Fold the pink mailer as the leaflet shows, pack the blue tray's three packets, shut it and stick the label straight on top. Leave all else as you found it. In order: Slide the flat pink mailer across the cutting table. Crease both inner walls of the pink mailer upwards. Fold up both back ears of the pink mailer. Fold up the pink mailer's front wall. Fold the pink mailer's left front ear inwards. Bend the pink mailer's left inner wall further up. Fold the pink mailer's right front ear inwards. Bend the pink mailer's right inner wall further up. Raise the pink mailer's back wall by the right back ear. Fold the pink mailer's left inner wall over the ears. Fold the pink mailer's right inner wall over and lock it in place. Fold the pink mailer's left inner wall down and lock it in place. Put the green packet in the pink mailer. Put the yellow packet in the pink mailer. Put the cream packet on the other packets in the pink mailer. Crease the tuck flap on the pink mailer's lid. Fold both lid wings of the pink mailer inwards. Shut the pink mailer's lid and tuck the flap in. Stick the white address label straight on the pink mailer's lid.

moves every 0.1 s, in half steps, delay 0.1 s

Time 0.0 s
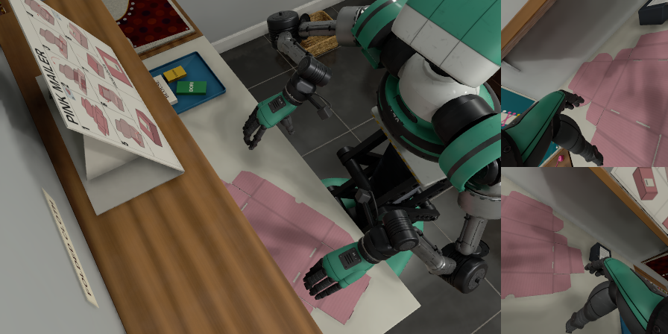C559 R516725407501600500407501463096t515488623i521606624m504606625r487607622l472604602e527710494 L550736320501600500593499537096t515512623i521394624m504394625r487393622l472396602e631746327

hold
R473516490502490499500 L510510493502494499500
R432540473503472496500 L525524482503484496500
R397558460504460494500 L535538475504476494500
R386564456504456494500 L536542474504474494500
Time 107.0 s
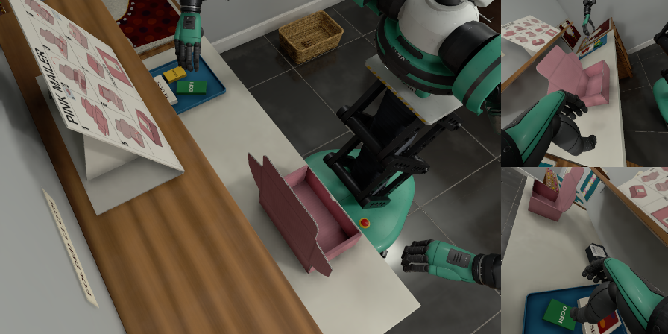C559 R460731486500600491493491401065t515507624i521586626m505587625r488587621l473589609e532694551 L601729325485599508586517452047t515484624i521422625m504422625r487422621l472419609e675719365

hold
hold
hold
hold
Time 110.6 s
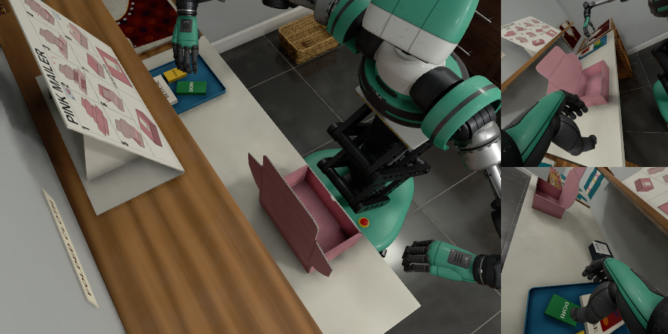C559 R457737486504600496497496400065t515507624i521586626m505587625r488587621l473589609e522718547 L602730324485598509586518452047t515484624i521422625m504422625r487422621l472419609e670739353

R493562503504496498500
hold
hold
hold
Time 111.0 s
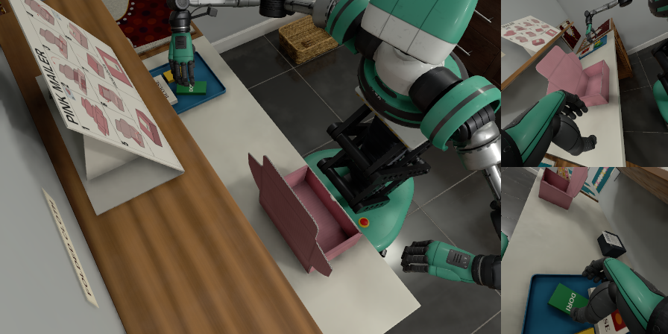C559 R454750487507600500500500400065t515507624i521586626m505587625r488587621l473589609e521722543 L602730324485598509586517452047t515484624i521422625m504422625r487422621l472419609e670739353

hold
R497520504
R494540507
R494554510
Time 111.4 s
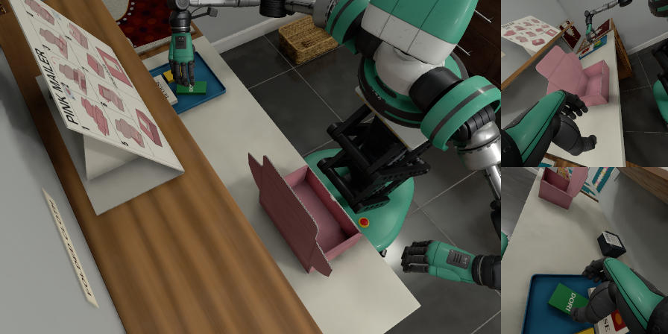C559 R454751487507600500500500400065t515507624i521586626m505587625r488587621l473589609e521722543 L602730324485598509586517452047t515484624i521422625m504422625r487422621l472419609e670739353

R494552510
R496546506
R499542503
R500540500
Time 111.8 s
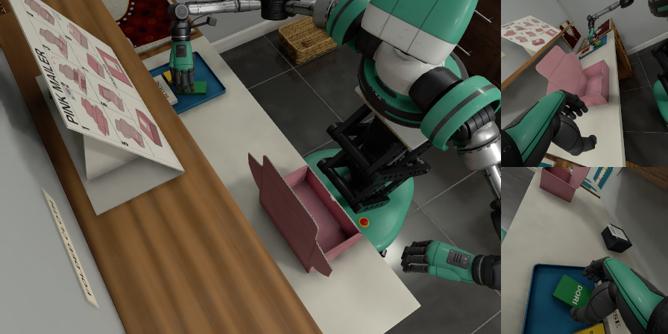C559 R453761489507600500500500400065t515507624i521586626m505587625r488587621l473589609e522725543 L602730324485598509586517452047t515484624i521422625m504422625r487422621l472419609e670739353

R500538500
R500524500
hold
Rm499500501
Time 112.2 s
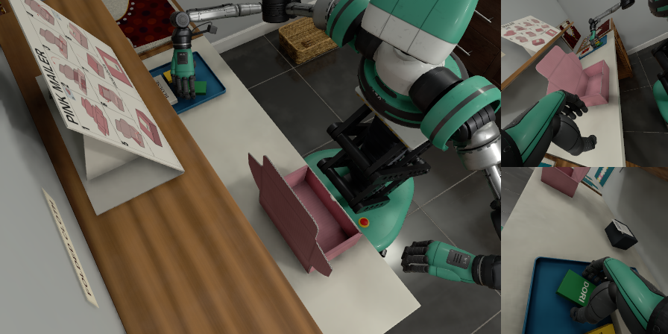C559 R453768489507600499500499400065t515507624i521586626m505587625r488587621l473589609e523727543 L602730324485598509586517452047t515484624i521422625m504422625r487422621l472419609e670739353

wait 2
Rt500506500i500495500m500495500r500494500l500494500
Rt500511500i500489500m500489500r500488500l500489500
Rt500512500i500488500m500488500r500488500l499489500
Rt500511500i500488500m500488500r500488500l499489500
